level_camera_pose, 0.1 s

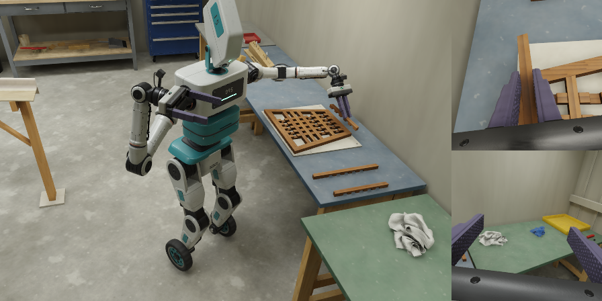R -25 638 1117, 95 7 -31, -31 1 -95, 128. L 698 1024 1782, 27 71 -65, -92 0 -39, 19. Base. Camera 1130, 2 58 81, 100 -4 0
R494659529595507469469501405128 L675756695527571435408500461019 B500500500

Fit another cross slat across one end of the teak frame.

L666758704523570433405500468000
